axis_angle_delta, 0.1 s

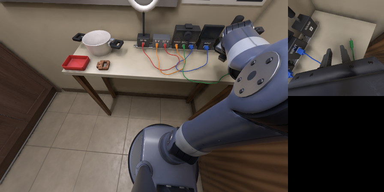R 479 -241 876, 42 -52 -74, -78 -63 0, 27. Base. Camera 8 159 1228, 51 4 -86, 8 -100 0

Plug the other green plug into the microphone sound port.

position: -2.1 -3.5 -1.3; rotation: 0.00 0.00 -1.00 6.5
base: 0.0 0.0 0.0
